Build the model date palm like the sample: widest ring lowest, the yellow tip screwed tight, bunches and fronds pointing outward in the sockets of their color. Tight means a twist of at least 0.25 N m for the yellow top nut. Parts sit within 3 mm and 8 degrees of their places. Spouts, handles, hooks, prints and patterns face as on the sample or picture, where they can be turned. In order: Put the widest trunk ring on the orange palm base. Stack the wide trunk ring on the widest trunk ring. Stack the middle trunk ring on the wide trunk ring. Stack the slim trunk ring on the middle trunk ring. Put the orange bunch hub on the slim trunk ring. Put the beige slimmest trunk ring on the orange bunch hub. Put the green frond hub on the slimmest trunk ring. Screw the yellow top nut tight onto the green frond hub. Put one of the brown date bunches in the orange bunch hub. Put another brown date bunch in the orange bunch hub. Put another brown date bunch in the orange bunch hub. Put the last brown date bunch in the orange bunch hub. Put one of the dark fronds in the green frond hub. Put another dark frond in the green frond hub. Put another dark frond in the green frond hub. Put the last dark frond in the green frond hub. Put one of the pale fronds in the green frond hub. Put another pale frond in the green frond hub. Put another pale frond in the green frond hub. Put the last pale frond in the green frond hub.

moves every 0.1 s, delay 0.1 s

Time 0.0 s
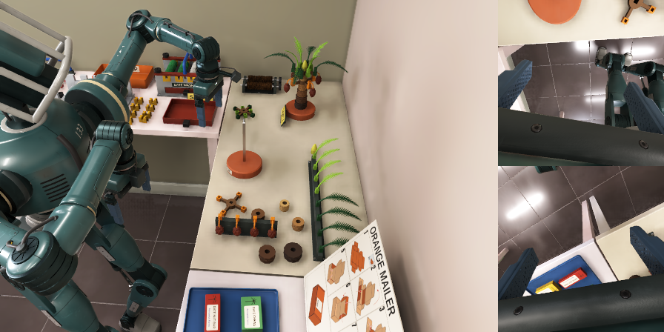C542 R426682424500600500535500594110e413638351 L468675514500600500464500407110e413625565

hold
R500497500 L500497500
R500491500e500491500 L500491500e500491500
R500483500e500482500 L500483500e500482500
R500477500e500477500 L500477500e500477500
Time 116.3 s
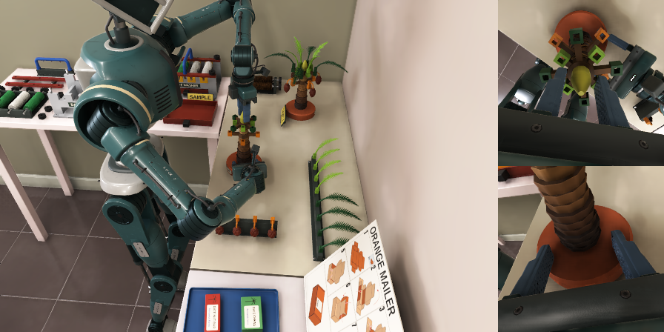C542 R495728519485542589599500516069e468677408 L493684527500600500538500408035e489616600

R503492481 L500481512
R502494484 L499478523
R501492480 L498484538500499501500
R500490471499500500460 L497493547
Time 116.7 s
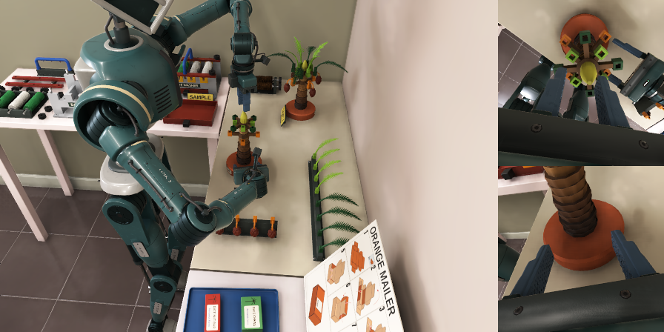C542 R496725511485543589599500516069e465674402 L493675534500600500538500408035e481615610

R498490460496501500460 L498500543
R496490453492503499460 L498504532e474507526
R495492450486505498466 L499506524
R496493452482506498500e488456472 L499506522
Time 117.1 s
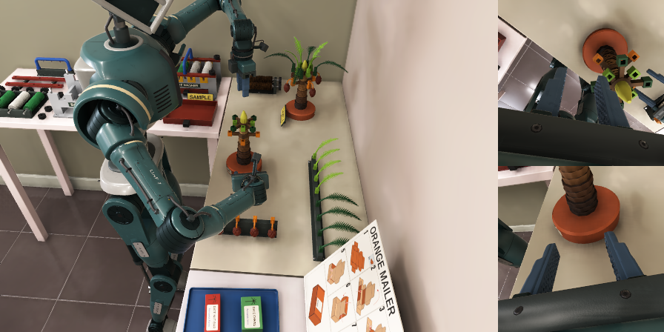C542 R495720493489551585599500513045e458663388 L492675550499600500539500408035e470619623

R497495463483505499500e491464481 L499511530
R497497473486504499500e493476489 L498519538
R497499479489503500500 L498530540
R497498478489503500500 L498540537
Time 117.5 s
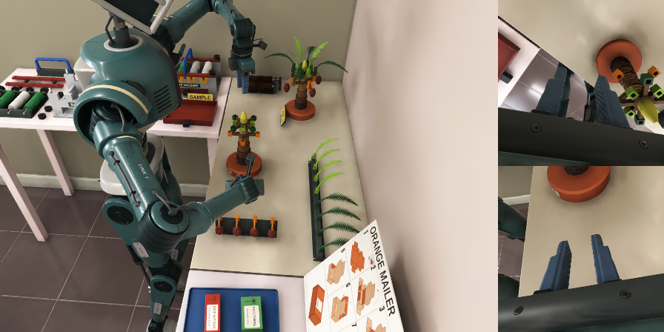C542 R493718478496569572600500505025e454651382 L492682564499600499539500408035e457626632

R496497469485505500500 L498546527
R495496459480506500500 L499546516
R494497453480506501500 L500537508
R493499454482506501500 L500525503
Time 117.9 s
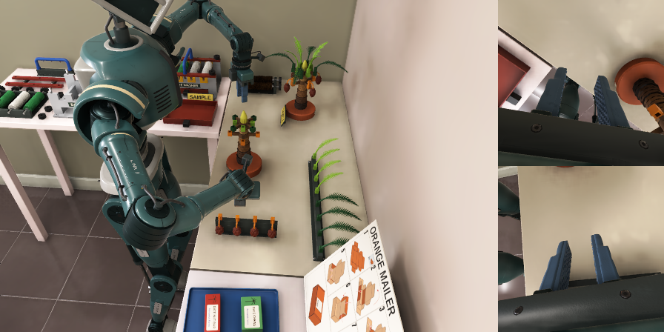C542 R492717464501584553600500498025e447643377 L491700574499600499539500408035e450633635

R494503465487504501500 L500512500
R497505479493502501500
R499505490497501500500
hold
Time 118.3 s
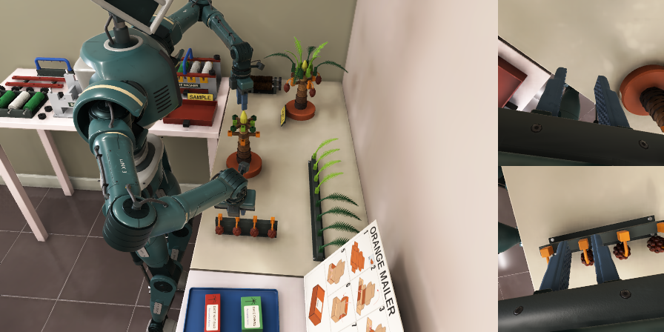C542 R490718451503592539600500492025e442641375 L491705574499600500539500408035e451634635

hold
hold
R501506502500499500500e503507501 Le500505501
R501513504501499500500e506509503
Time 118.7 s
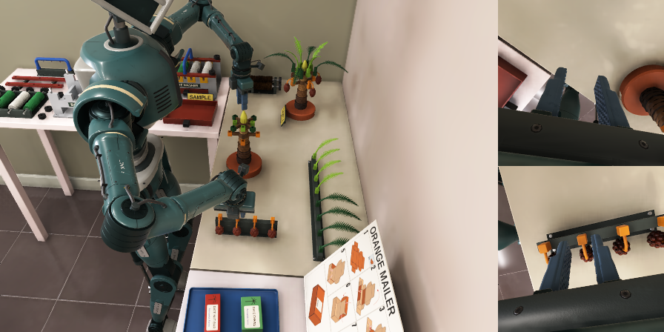C542 R490718450503592539600500492025e443642375 L491705574499600500539500408035e451635635

R501516503
R500515501
R500510500
hold
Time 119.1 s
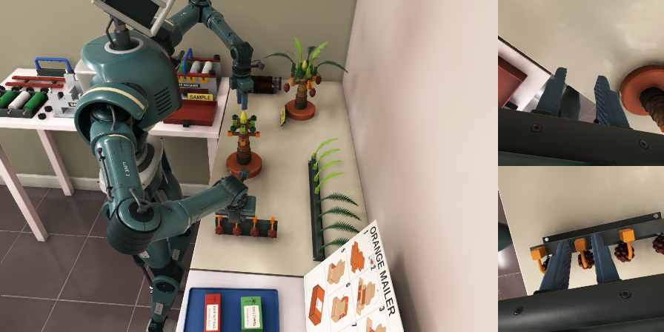C542 R490725451503592540600500493025e445645376 L491705574499600500539500408035e451635635

hold
R499500500500500500475
hold
R500500500
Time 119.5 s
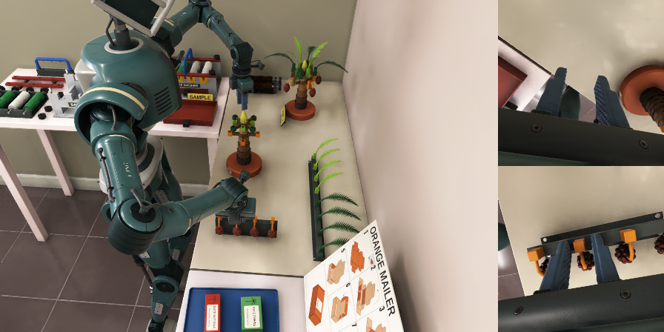C542 R490725451503592540600500493019e444645376 L491705574499600500539500408035e451635635

hold
hold
hold
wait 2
R500492500
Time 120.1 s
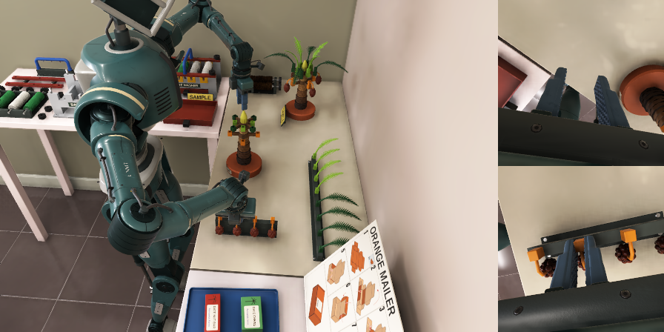C542 R490725451503592540600500493010e445645376 L491705574499600500539500408035e451635635

R500485499
R500481499
R500481501
R499481506
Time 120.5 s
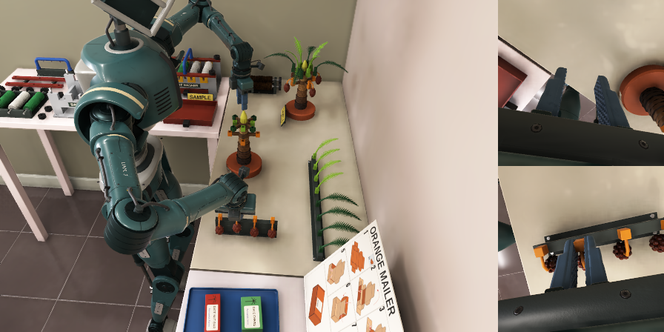C542 R490719451503592540600500493010e442643375 L491705574499600500539500408035e451635635

R498480513
R495474524500505500500
R495468532500511500500
R495468533499517501500
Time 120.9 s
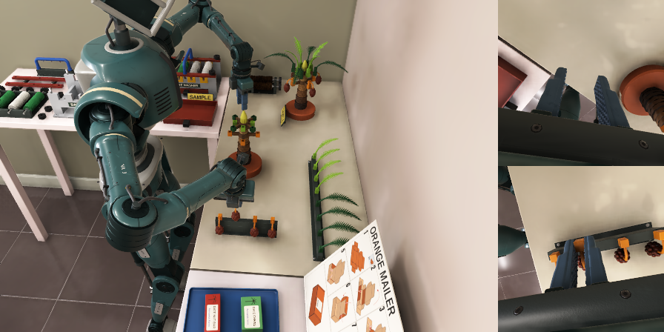C542 R488709458505592539599500488010e446641376 L491705574499600500539500408035e451635635

R496470531499520501500e524488510
R497477524500517500500
R497484517500513500500
R498486515500513500500 L500500500
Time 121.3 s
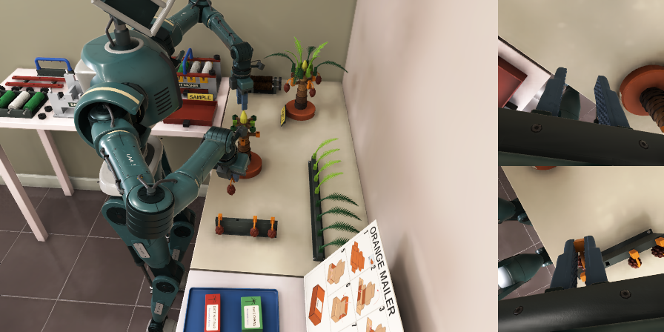C542 R487697470514592536593500464010e455637380 L491705574499600500539500408035e451635635

R497484518500515501500
R496479527499522501500
R495474535499530501500
R493474541499535501500e555475558
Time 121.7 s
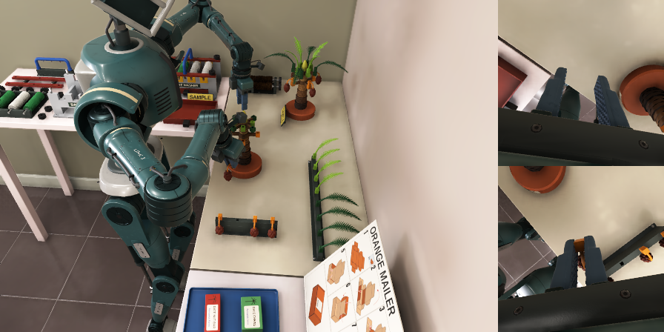C542 R485689479522593529580500440010e469632391 L491705574499600500539500408035e451635635

R491477545499536502500e553470572
R490482547499535502500
R490488545500533502500
R491494537500526502500
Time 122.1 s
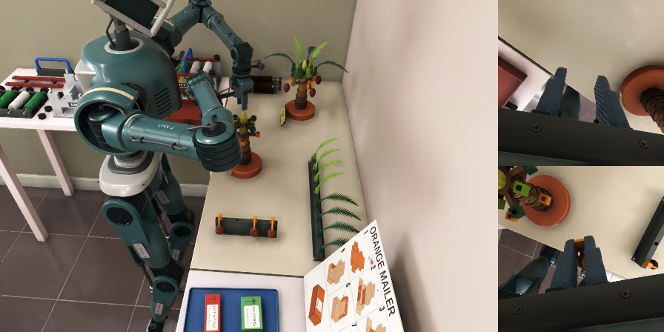C542 R481680498532594513539500408010e488621424 L491705574499600500539500408035e451635635

R493499528501518501500
R495501521501512501500
R496502519500510501500
R495505526500512501500
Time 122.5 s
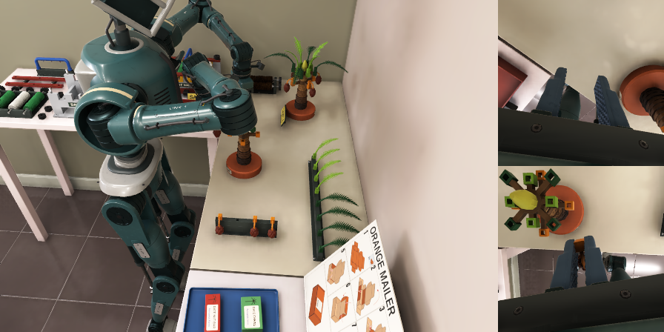C542 R479680510532595505514500401010e492619441 L491705574499600500539500408035e451635635

R495511534500515500500
R498520536500512500500
R501526532501506500500
R504525519501502500500
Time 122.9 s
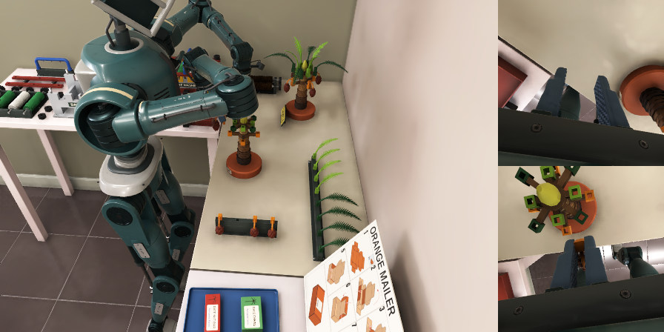C542 R477686524532595499496500400010e492623459 L491705574499600500539500408035e451635635

R505519507
R503510501
R501504500
hold
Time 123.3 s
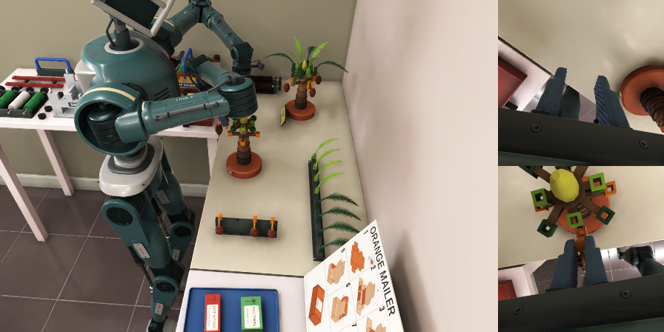C542 R479693527532595499495501400010e492626461 L491705574499600500539500408035e451635635

hold
hold
R502501500
R503502500
R504503499
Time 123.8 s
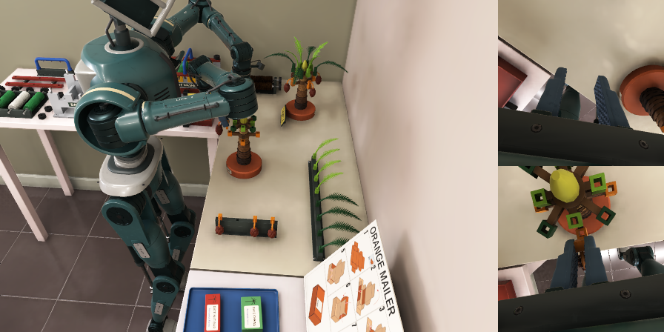C542 R479693527532595499496501400010e492627460 L491705574499600500539500408035e451635635

R504503499
R504503500
R503504500
R502505500
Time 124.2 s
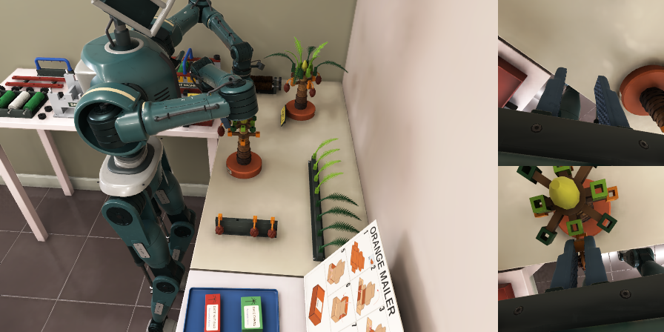C542 R481694527532595499496501400010e492627460 L491705574499600500539500408035e451635635

R501505500
R500505500
R500506500499500500500
R500506500
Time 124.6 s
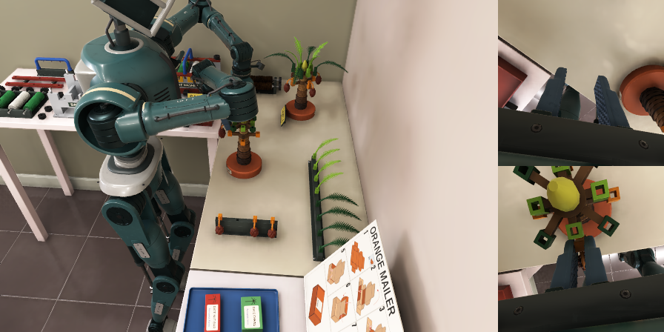C542 R481697527532595499496501400010e492628460 L491705574499600500539500408035e451635635

R500505500
R500506500
R500506500
R500506500
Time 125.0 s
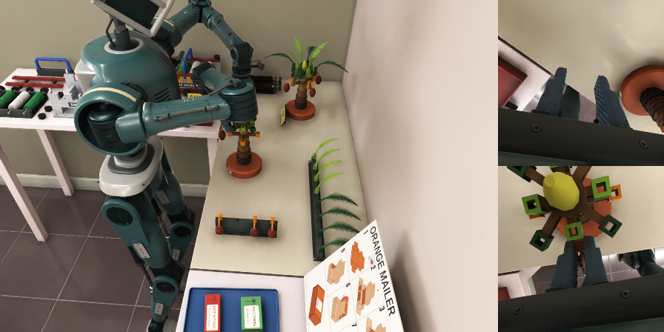C542 R481699527532595498496500400010e493630461 L491705574499600500539500408035e451635635

R500506500
hold
hold
R500504500
R500501500500500501510
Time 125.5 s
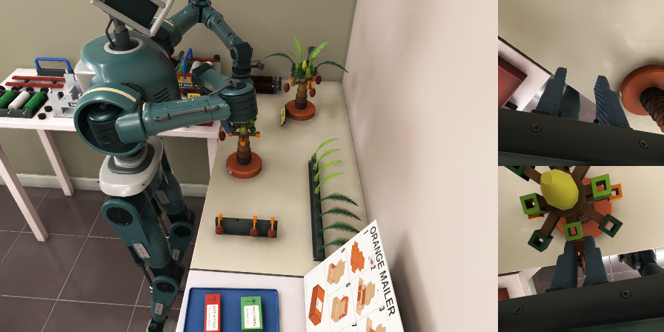C542 R481699527533595499495500400010e493630461 L491705574499600500539500408035e451635635

R500501500500500501509
hold
hold
R500498500 L500499501
